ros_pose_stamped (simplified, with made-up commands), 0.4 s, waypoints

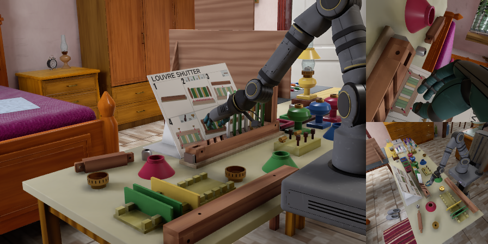R 536 -47 124, 56 -55 -62, 67 74 -4, 13, tips 12 26 104, 20 52 105, 5 52 105. Base. Camera -262 1007 479, 64 -72 -25, -75 -66 -3
pose: {position: {x: 0.5355, y: -0.0470, z: 0.1235}, orientation: {x: 0.316, y: 0.843, z: -0.175, w: 0.398}}
gripper: {position: 0.0133}
thumb: {thumb_x: 0.0125, thumb_y: 0.0263, thumb_z: 0.1041}
index: {index_x: 0.0198, index_y: 0.0522, index_z: 0.1053}
middle: {middle_x: 0.0053, middle_y: 0.0520, middle_z: 0.1052}
base: {forward: 0.0000, left: 0.0000, turn_left: 0.000}

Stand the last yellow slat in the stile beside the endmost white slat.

pose: {position: {x: 0.5217, y: 0.0664, z: 0.1129}, orientation: {x: 0.235, y: 0.942, z: -0.121, w: 0.205}}
gripper: {position: 0.0134}
thumb: {thumb_x: 0.0126, thumb_y: 0.0262, thumb_z: 0.1041}
index: {index_x: 0.0198, index_y: 0.0525, index_z: 0.1053}
middle: {middle_x: 0.0052, middle_y: 0.0517, middle_z: 0.1052}
base: {forward: -0.0001, left: 0.0000, turn_left: 0.000}
